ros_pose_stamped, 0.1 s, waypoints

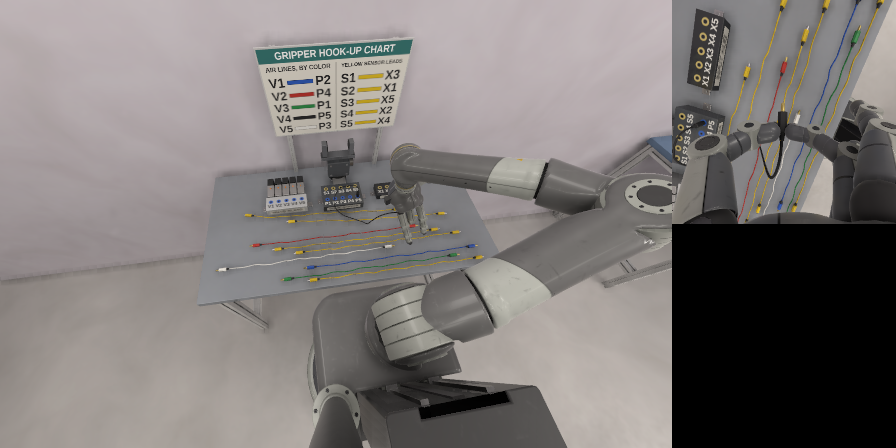R 448 -157 1044, 10 -20 -97, -97 -24 -4, 5, tips 0 -17 158, 30 95 176, 0 11 160, -30 106 172. Base. Camera 7 146 1762, 51 -8 -86, -15 -99 0
pose: {position: {x: 0.4481, y: -0.1574, z: 1.0440}, orientation: {x: 0.781, y: -0.614, z: 0.101, w: 0.051}}
gripper: {position: 0.0051}
thumb: {thumb_x: 0.0000, thumb_y: -0.0170, thumb_z: 0.1582}
index: {index_x: 0.0303, index_y: 0.0945, index_z: 0.1761}
middle: {middle_x: 0.0000, middle_y: 0.0114, middle_z: 0.1603}
ring: {ring_x: -0.0303, ring_y: 0.1056, ring_z: 0.1719}
base: {forward: 0.0000, left: 0.0000, turn_left: 0.000}

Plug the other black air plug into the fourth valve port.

pose: {position: {x: 0.4479, y: -0.1293, z: 1.0482}, orientation: {x: 0.776, y: -0.626, z: 0.073, w: 0.027}}
gripper: {position: 0.0000}
thumb: {thumb_x: 0.0000, thumb_y: -0.0004, thumb_z: 0.1471}
index: {index_x: 0.0303, index_y: 0.0954, index_z: 0.1753}
middle: {middle_x: 0.0000, middle_y: -0.0153, middle_z: 0.1411}
ring: {ring_x: -0.0303, ring_y: 0.1084, ring_z: 0.1700}
base: {forward: -0.0001, left: 0.0000, turn_left: 0.000}
